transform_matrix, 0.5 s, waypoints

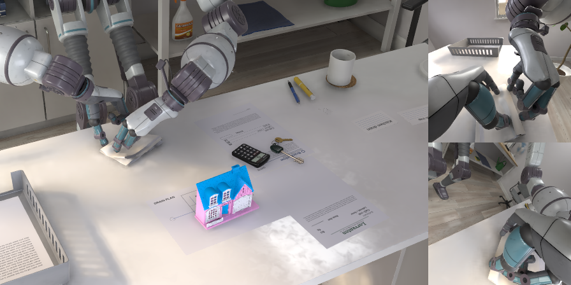R 672 -231 22, 30 16 -94, -40 92 2, 44, tips 22 14 153, 21 102 155, 9 54 93. L 721 -214 20, -43 -20 -88, -42 91 0, 41, tips 23 -14 153, 21 -98 155, 9 -54 85. Camera 2104 -780 1106, -69 42 -59, 49 87 5
right matrix: -0.866 -0.399 0.302 0.672 -0.368 0.917 0.156 -0.231 -0.339 0.024 -0.940 0.022; gripper: 0.044; thumb: 0.022 0.014 0.153; index: 0.021 0.102 0.155; middle: 0.009 0.054 0.093
left matrix: -0.799 -0.421 -0.430 0.721 -0.368 0.907 -0.204 -0.214 0.476 -0.004 -0.880 0.020; gripper: 0.041; thumb: 0.023 -0.014 0.153; index: 0.021 -0.098 0.155; middle: 0.009 -0.054 0.085

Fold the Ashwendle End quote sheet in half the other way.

right matrix: -0.868 -0.398 0.297 0.673 -0.365 0.917 0.162 -0.231 -0.337 0.032 -0.941 0.019; thumb: 0.022 0.014 0.152; index: 0.021 0.101 0.155
left matrix: -0.795 -0.424 -0.433 0.723 -0.371 0.906 -0.206 -0.213 0.479 -0.003 -0.878 0.020; gripper: 0.050; thumb: 0.021 -0.009 0.153; index: 0.022 -0.107 0.155; middle: 0.009 -0.054 0.093
